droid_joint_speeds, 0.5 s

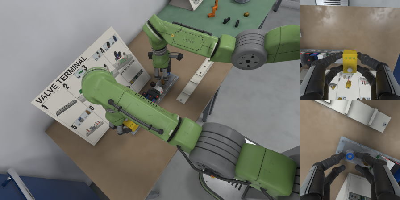R joints -19 21 33 53 129 136 34, 571 -25 56, 0 0 -100, -42 91 0, 24, tips 18 -20 146, 18 20 147, -18 20 147, -18 -20 147. L joints 9 -11 82 41 119 149 21, 511 264 133, 0 0 -100, -1 100 0, 28, tips 19 21 146, 18 -22 145, -18 -22 146, -18 22 146. Torso joints 747. Base. Camera 228 330 699, 42 -28 -86, -77 -61 -18

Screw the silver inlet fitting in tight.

[0.00, 0.00, 0.00, 0.00, 0.00, 0.00, 0.00, 0.89, 0.000, 0.007, 0.000, 0.000, -0.013, 0.000, 0.000, -0.011, -0.001, 0.000, 0.013, 0.001, 0.00, 0.00, 0.00, 0.00, 0.00, 0.00, 0.00, 0.90, 0.000, 0.000, 0.000, 0.000, 0.000, 0.000, 0.000, 0.000, 0.000, 0.000, 0.000, 0.000, 0.000, 0.000, 0.000, 0.000]
